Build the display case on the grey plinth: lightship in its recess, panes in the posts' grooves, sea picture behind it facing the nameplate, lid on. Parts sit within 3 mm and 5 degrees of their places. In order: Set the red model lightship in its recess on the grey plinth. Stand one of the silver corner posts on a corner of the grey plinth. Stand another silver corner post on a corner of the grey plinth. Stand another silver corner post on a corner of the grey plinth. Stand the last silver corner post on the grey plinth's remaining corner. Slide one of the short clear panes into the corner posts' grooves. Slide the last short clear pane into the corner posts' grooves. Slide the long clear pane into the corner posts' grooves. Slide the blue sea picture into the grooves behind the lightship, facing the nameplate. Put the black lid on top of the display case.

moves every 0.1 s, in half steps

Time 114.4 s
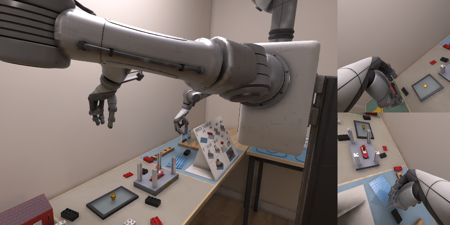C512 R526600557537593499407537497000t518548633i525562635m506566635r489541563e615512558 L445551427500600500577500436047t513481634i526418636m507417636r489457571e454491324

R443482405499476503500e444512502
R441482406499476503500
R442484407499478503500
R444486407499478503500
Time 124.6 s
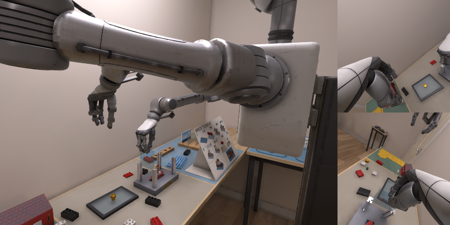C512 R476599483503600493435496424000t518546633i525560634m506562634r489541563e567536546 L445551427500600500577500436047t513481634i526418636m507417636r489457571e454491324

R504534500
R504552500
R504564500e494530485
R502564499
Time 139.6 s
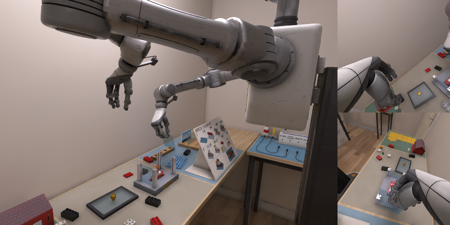C512 R498591513544590506440534428000t518546634i524560634m506559633r489541563e572517561 L455538442500600500577500436047t513481634i526418636m507417636r489457571e465479339

R471514438501472493500
R485524465500480496500
R497526488499488498500
R504518500
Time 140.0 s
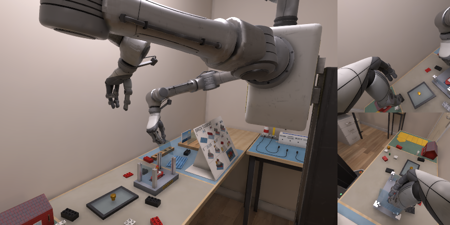C512 R495596507546588512451537421000t518546634i524560634m506559633r489541563e561520553 L455538442500600500577500436047t513481634i526418636m507417636r489457571e465479339

hold
hold
hold
hold
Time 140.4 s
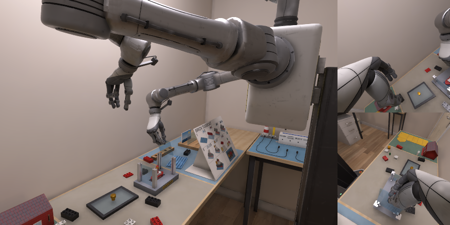C512 R495596507546588512451536421000t518546634i524560634m506559633r489541563e561521553 L455538442500600500577500436047t513481634i526418636m507417636r489457571e465479339

hold
R503498503
R505500507
hold
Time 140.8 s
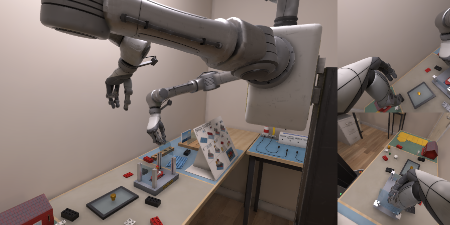C512 R495597508546588512451536421000t518546634i524560634m506559633r489541563e561521553 L455538442500600500577500436047t513481634i526418636m507417636r489457571e465479339

hold
hold
R500506500500498500500
R498514501
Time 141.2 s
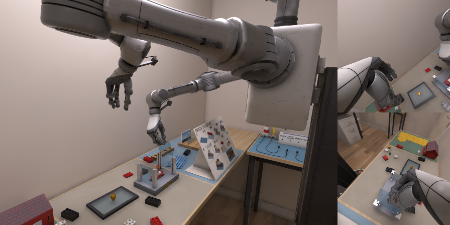C512 R495598508546588513452536420000t518546634i524560634m506559633r489541563e561521552 L455538442500600500577500436047t513481634i526418636m507417636r489457571e465479339

R500514500499498503500
R503508501
R505502502
R506502504
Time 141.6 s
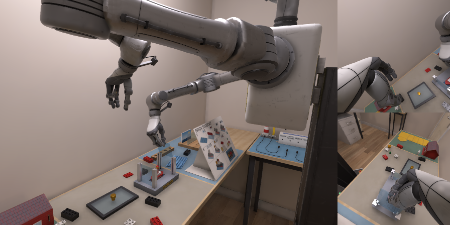C512 R494600508545589512452536420000t518546634i524560634m506559633r489541563e561522552 L455538442500600500577500436047t513481634i526418636m507417636r489457571e465479339

R507500506497500503500e503498503
R509498511490500507500
R514496518480500513500
R521498523473500518500
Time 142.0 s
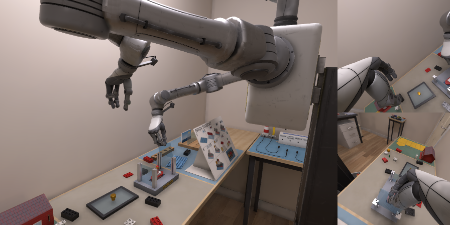C512 R496600511538592503450524417000t518546634i524560634m506559633r489541563e566523555 L455538442501600500577500436047t513481634i526418636m507417636r489457571e465478339

R522498525472500521500
R519498522473500518500
R514500518476500515500
R512504512483500512500
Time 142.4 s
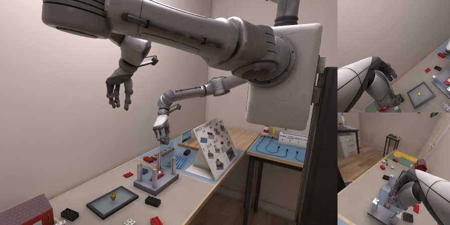C512 R499600514526596486448501414000t518546634i524560634m506559633r489541563e578529560 L456538442500600500577500436047t513481634i526418636m507417636r489457571e465478339

R508502508492502506500
hold
hold
hold
hold
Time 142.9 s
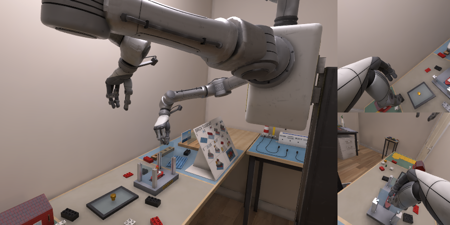C512 R499601515524596484448499415000t518546634i524560634m506559633r489541563e581530560 L455538442500600500577500436047t513481634i526418636m507417636r489457571e465478339

R502516499
R502538499
R504554498e486526482
R504562498
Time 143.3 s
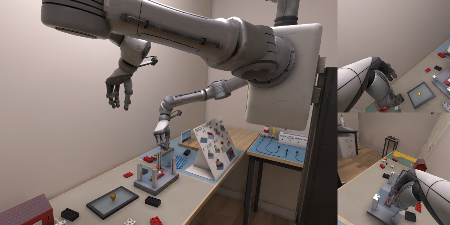C512 R499610515525596483448499415000t518546634i524560634m506559633r489541563e580533558 L455538442500600500577500436047t513481634i526418636m507417636r489457571e465478339

R504564498
R504560500
R502544499
R504528498
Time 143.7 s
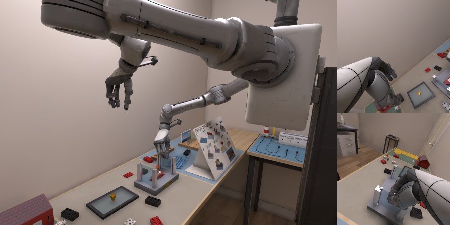C512 R499621515525595483448499415000t518546634i524560634m506559633r489541563e578540554 L455538442500600500577500436047t513481634i526418636m507417636r489457571e465478339

R504512498
hold
R503502501
hold
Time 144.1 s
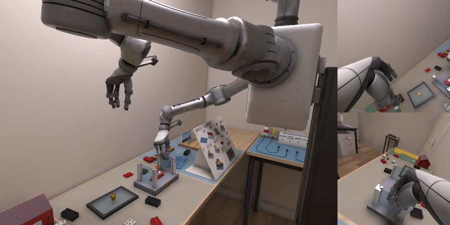C512 R499622515524596484448499415000t518546634i524560634m506559633r489541563e578541553 L456538442500600500577500436047t513481634i526418636m507417636r489457571e465479339

Rt500502499i500494498m500495498
Rt500501499i500498499m500498499
R503500501t500501500i500501500m500501500
Rt500501499
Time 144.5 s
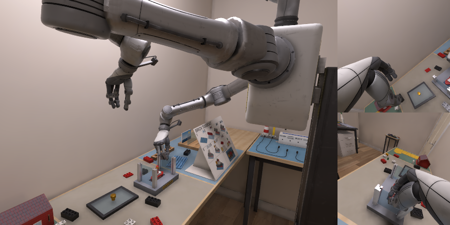C512 R499622515524596484448499415001t517544634i525561634m507560633r489541563e578541553 L455538442500600500577500436047t513481634i526418636m507417636r489457571e465479339

Ri500502500m500502500
R504496500t500500499
Rt500498500i499503500m500503500
R503494501t498491500i500507500m500507501r500501503
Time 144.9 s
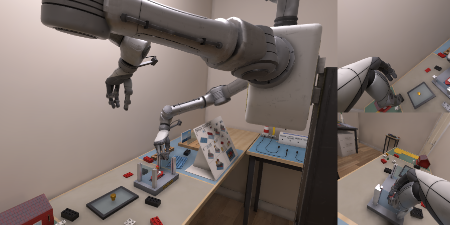C512 R499622515524596484448499415005t517543633i524564634m507563633r489541563e578541553 L455538442500600500577500436047t513481634i526418636m507417636r489457571e465479339

R503492501t498490501i501507501m500508502r500501505
R502482499r500501505
R502472499i501501501r500502504
R502462499t500498500i500499500m500499501r500502503
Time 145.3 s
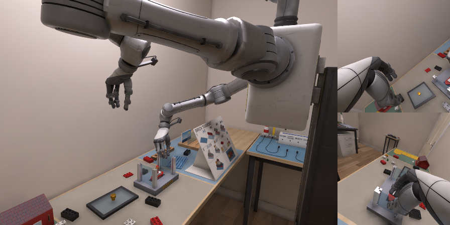C512 R499618515524596484448499415020t516534634i526570635m507570635r489543569e578540554 L455538442500600500577500436047t513481634i526418636m507417636r489457571e465478339

R504460498e496478511
R504474500i500499500e494484507
Rr500500501
R502498499
hold
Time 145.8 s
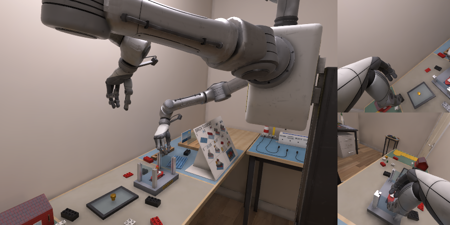C512 R499614515524596484448499415020t516532634i526569635m507568635r489543571e579536556 L455538442500600500577500436047t513481634i526418636m507417636r489457571e465479339

hold
hold
R507494510502506499500t499496500i500504500m500504500
R513492525504514498500t499495500i500505500m500506500
R525494552504522498500m500505500
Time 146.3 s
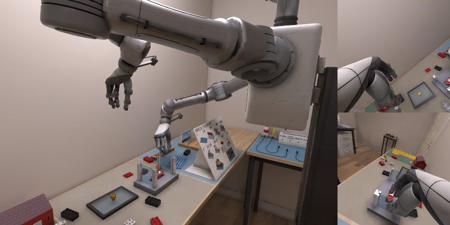C512 R500613517524596484444501417026t515529634i526572635m507572635r489543571e581535558 L455538442500600500577500436047t513481634i526418636m507417636r489457571e465478339

R535496576504524498500
R541498593505528498500
R541500598507532497500e556476528
R542500597509534496500e555474526
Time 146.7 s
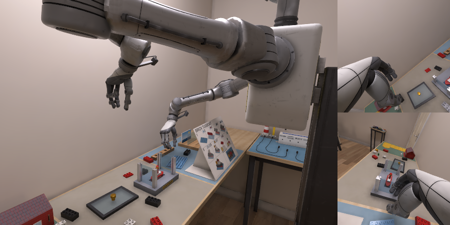C512 R508613536523596483427505431030t515528634i526573635m507574635r489543571e594531564 L456538442500600500577500436047t513481634i526418636m507417636r489457571e465479339

R542498597509534496500e553476521
R541498598507534497500e548480516
R540500596507534497500e545482513
R542500595509534496500e540482511
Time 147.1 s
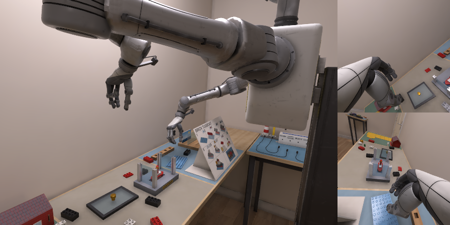C512 R517613557521596483413510453030t515528634i526573635m507574635r489543571e606526568 L456538442500600500577500436047t513481634i526418636m507417636r489457571e465479339

R542498595510534498500e537482510
R542500595510534498500e532484508
R542500595509532496500
R540498596509532496500
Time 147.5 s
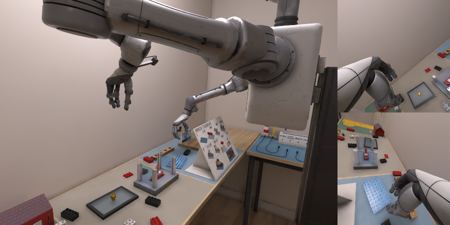C512 R526613578519597484404515477030t515528634i526573635m507574635r489543571e615522570 L456538443500600500577500436047t513481634i526418636m507417636r489457571e465478339

R540498596509534496500
R542500595510534498500
R541500593508534499500
R540498596509534496500e501492502
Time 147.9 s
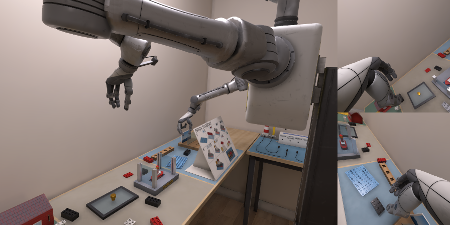C512 R534613600517597484402518503030t515528634i526573635m507574635r489543571e619521571 L456538443500600500577500436047t513481634i526418636m507417636r489457571e465479339

R539498594509534496500e491494504
R539498594509534496500e487500501
R539498594509532496500
R538500592510532498500
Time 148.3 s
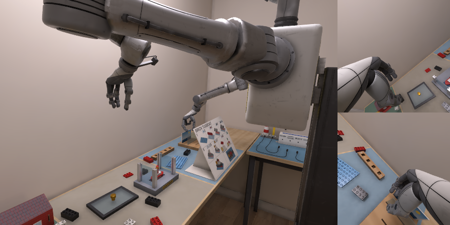C512 R543613621516598486406520529030t515528634i526573635m507574635r489543571e618520571 L456538443500600500577500436047t513481634i526418636m507417636r489457571e465479339

R538506588510532498500
R533518571509532496500
R522530549509528496500
R511540526507520497500
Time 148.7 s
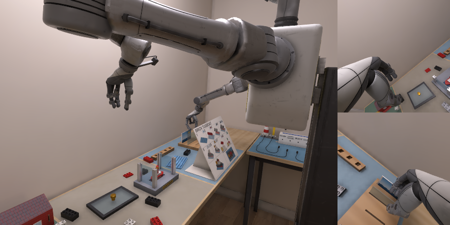C512 R550617637515598487416520551030t515528634i526573635m507574635r489543571e613524570 L456538443500600500577500436047t513481634i526418636m507417636r489457571e465479339

R502546505505510498500
R498544496504504498500
R499536494
R499522494
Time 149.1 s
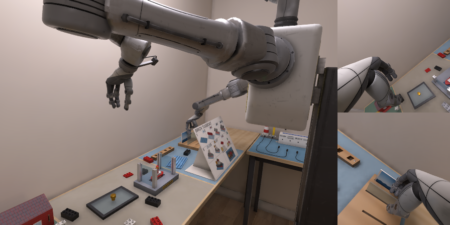C512 R550627639516598488419520556030t515528634i526573635m507574635r489543571e606531567 L456538443500600500577500436047t513481634i526418636m507417636r489457571e465479339

hold
hold
R500498496
hold
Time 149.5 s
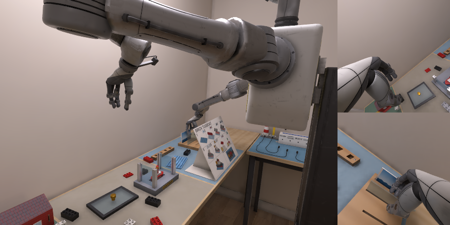C512 R550628639515598489419519556029t515528634i526573635m507572635r489543571e606532566 L456538443500600500577500436047t513481634i526418636m507417636r489457571e465479339

R501494493
R502490490m500503500
hold
Rm500501500
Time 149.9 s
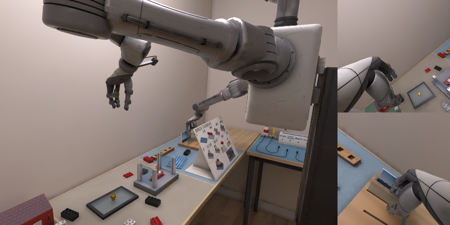C512 R550627638516598489419519556031t515528634i526573635m507575635r489543571e608531567 L456538443500600500577500436047t513481634i526418636m507417636r489457571e465479339

Rm500499500
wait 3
R502494495
R500494491
Re494494501
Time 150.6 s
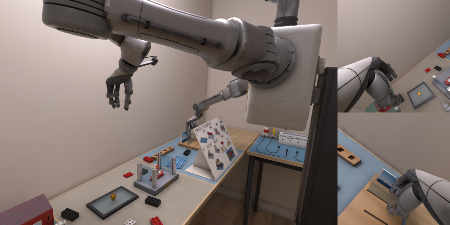C512 R550627638516598489419519555030t515527634i526573635m507574635r489543571e609531567 L456538443500600500577500436047t513481634i526418636m507417636r489457571e465479339

R502496495
hold
hold
Rt501508501i500496501m500496501r500500496
Rt501509500i501495500m500494499
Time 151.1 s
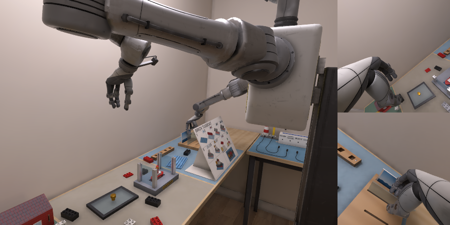C512 R550627638516598489419519556028t515529634i526573636m507573635r489543571e608530567 L456538443500600500577500436047t513481634i526418636m507417636r489457571e465479339

Rt502510500i501494500m500493499r500499496
Rt502512498i500493498m500493498r500498497
Rt502512498i499493498m500494498r500498497
Rt502509498i498493498m500493498r500498497
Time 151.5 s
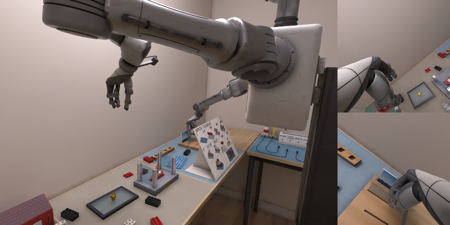C512 R550627637516598489419519555004t517544633i526564634m507564634r489542565e608530567 L456538443500600500577500436047t513481634i526418636m507417636r489457571e465479339

Rt501505499i499495499m500494498
Rt501506498i499495499m499494498
Rt502509497i499495499m499494497
Rt502513496i499495499m499493497
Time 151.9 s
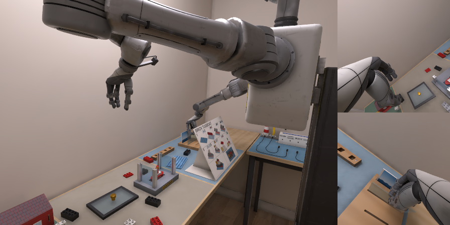C512 R550627637516598489419519555000t518545633i525561634m506560633r489541564e608530567 L456538443500600500577500436047t513481634i526418636m507417636r489457571e465479339

Rt503514495i499494498
Rt503516494i499492497
R502494495t504518493m500492496
R502480495
R503464497
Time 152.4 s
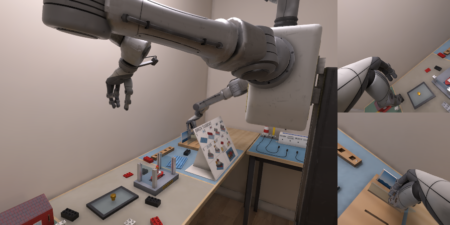C512 R550625637516598489419519555000t518546633i525561634m506561633r489541564e610529568 L456538443500600500577500436047t513481634i526418636m507417636r489457571e465479339

R503448497
R503442497
R501450497
R498464496
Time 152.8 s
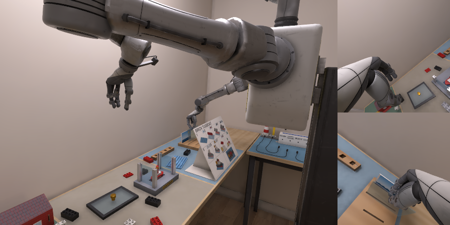C512 R551615637516598489419519556000t518547633i526561635m506560633r489540564e616521571 L456538443500600500577500436047t513481634i526418636m507417636r489457571e465479339

R498478496
hold
hold
hold
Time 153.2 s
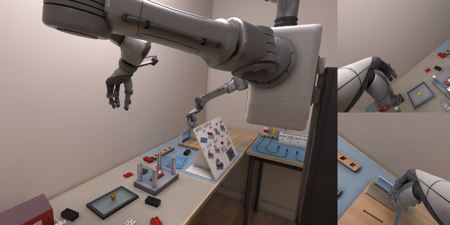C512 R550613637516598489419519556000t518547633i526561635m506560633r489540564e617520571 L456538443500600500577500436047t513481634i526418636m507417636r489457571e465479339

R498478486
R492458471499500498500
R480458443497500497500
R468468418497500497500e516468506
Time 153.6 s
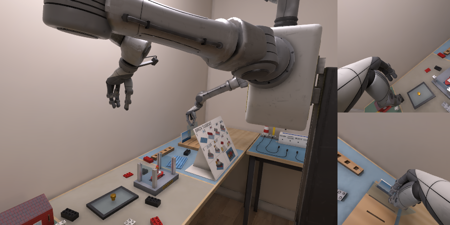C512 R548607631517598488419521555000t518547633i526561635m506560633r489540564e621515572 L456538443500600500577500436047t513481634i526418636m507417636r489457571e465479339

R462478403497500497500
R460482399497498497500
R459486396497498497500
R460486398497500497500
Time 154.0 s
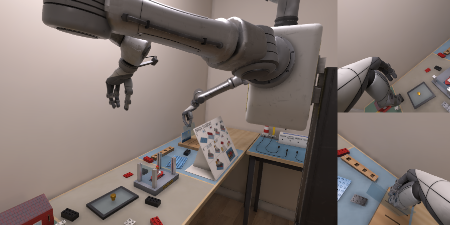C512 R539603610519597486419524554000t518547633i526561635m506560633r489540564e625511573 L456538443500600500577500436047t513481634i526418636m507417636r489457571e465479339

R460486399495500498500
R460484398494500496500e478502501
R460484398e468506501
R458486398497498497500e467512499
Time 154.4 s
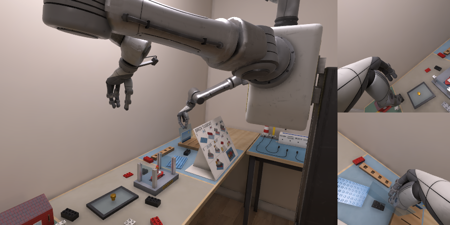C512 R530600589521596484420527554000t518547633i526561635m506560633r489540564e622511573 L456538443500600500577500436047t513481634i526418636m507417636r489457571e465479339

R460488398495498498500e464516498
R460486399494500496500e457518497
R460486399496500495500e450518496
R460486399497498497500e447516495
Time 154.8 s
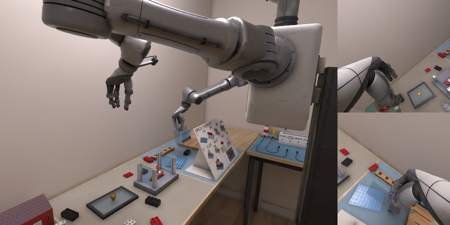C512 R520598567524595481421530553000t518547633i526561635m506560633r489540564e614514572 L456538443500600500577500436047t513481634i526418636m507417636r489457571e465479339

R460486398497498497500
R460484399497500497500
R460486399497500497500
R460486399497498497500
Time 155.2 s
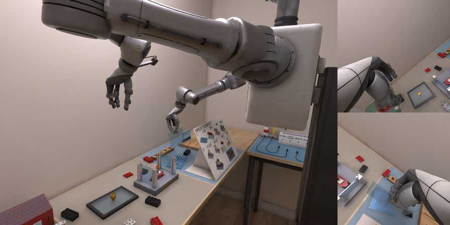C512 R511595545526594479421533552000t518547633i526561635m506560633r489540564e602519570 L456538442500600500577500436047t513481634i526418636m507417636r489457571e465479339

R460486399496498495500
R460486399496500495500e422514475
R460486399497500497500
R460486399497498497500
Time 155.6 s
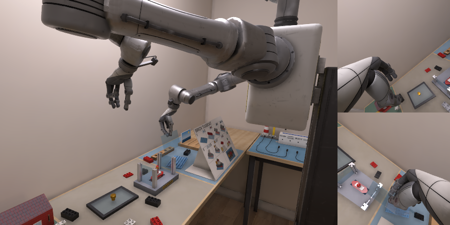C512 R502592523529593477422536550000t518547633i526561635m506560633r489540564e586523565 L455538442500600500577500436047t513481634i526418636m507417636r489457571e465479339

R462486399497498497500
R461486401497500497500
R464498409497500497500e425514454
R470510421497500497500e436516454
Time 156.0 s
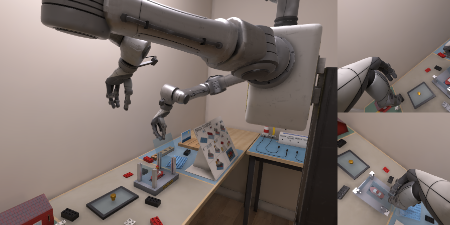C512 R493590502531592475422540549000t518547633i526561635m506560633r489540564e570526556 L455538442500600500577500436047t513481634i526418636m507417636r489457571e465479339

R482524449e463522466
R493532479498500501500e487522480
R503522497
R505506502
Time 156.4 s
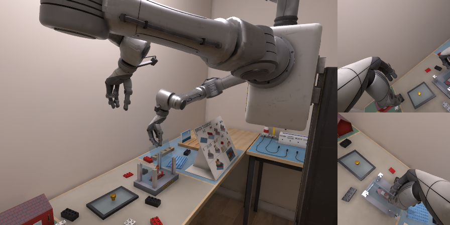C512 R490596495532591474423541549000t518547633i526561635m506560633r489540564e565530551 L455538442500600500577500436047t513481634i526418636m507417636r489457571e465478339

hold
hold
hold
hold
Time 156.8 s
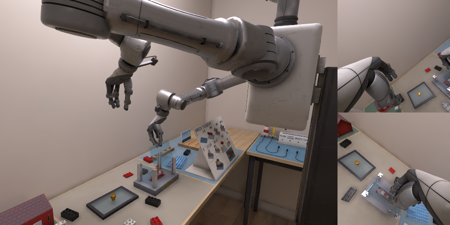C512 R490596495532591474423541549000t518547633i526561635m506560633r489540564e565530551 L455538442500600500577500436047t513481634i526418636m507417636r489457571e465478339

R503500503
R504500505
hold
hold
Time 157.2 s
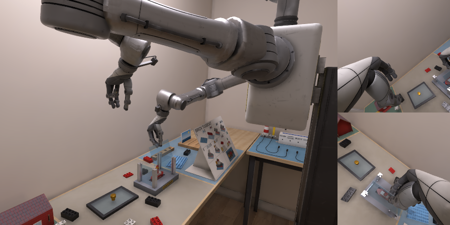C512 R490596496532591474423541549000t518547633i526561635m506560633r489540564e565531551 L455538442500600500577500436047t513481634i526418636m507417636r489457571e465478339

hold
R504504498500498500500
R506510499497498499500
R508510499
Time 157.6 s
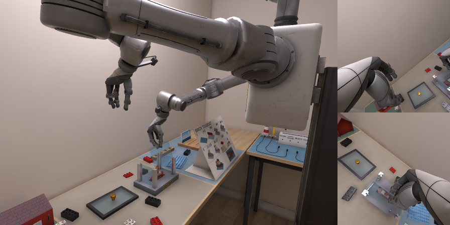C512 R491598495533591473423542547000t518547633i526561635m506560633r489540564e566531551 L455538442500600500577500436047t513481634i526418636m507417636r489457571e465478339

R506504499
R504502500
R506502499501500502500
R509502496504500505500
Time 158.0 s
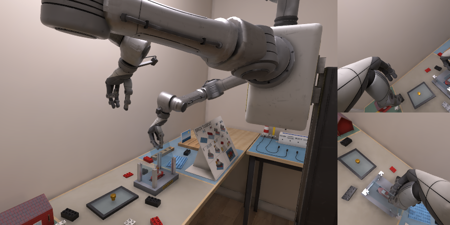C512 R491599495532591474422541548000t518547633i526561635m506560633r489540564e566532551 L455538442500600500577500436047t513481634i526418636m507417636r489457571e465478339

R514500492508500509500
R521496489513500520500
R529496485518500527500
R530496483519500529500
